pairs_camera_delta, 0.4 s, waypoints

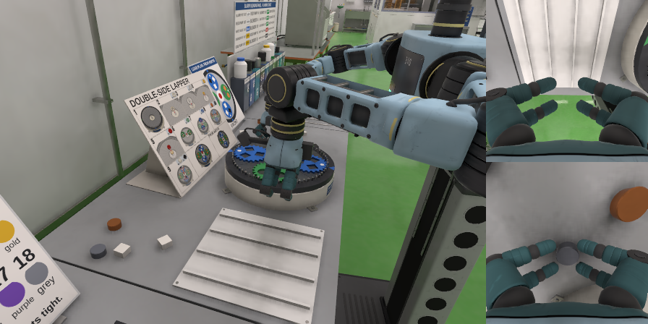R 108 -75 1227, -2 88 47, 90 22 -37, 25, tips 19 -21 109, 19 20 109, -19 20 109, -19 -20 109. L 74 68 622, -3 88 47, 30 -44 84, 25, tips 19 21 110, 19 -21 109, -19 -21 109, -19 21 109. Base. Camera 503, 3 -88 -47

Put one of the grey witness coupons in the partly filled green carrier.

R: position x=+0 y=+5 z=+2 rotation rx=-0.1 ry=-0.1 rz=+0.3 grip=-3 thumb thumb_x=+0 thumb_y=+2 thumb_z=+1 index index_x=+0 index_y=-1 index_z=+0 middle middle_x=+0 middle_y=-1 middle_z=+0 ring ring_x=+0 ring_y=+1 ring_z=+0 | L: position x=+0 y=+0 z=+0 rotation rx=-0.2 ry=+0.2 rz=-0.2 grip=-1 thumb thumb_x=+0 thumb_y=+0 thumb_z=+0 index index_x=+0 index_y=+0 index_z=+0 middle middle_x=+0 middle_y=+0 middle_z=+0 ring ring_x=+0 ring_y=+0 ring_z=+0 | base forward=+0 left=+0 turn_left=+0.0
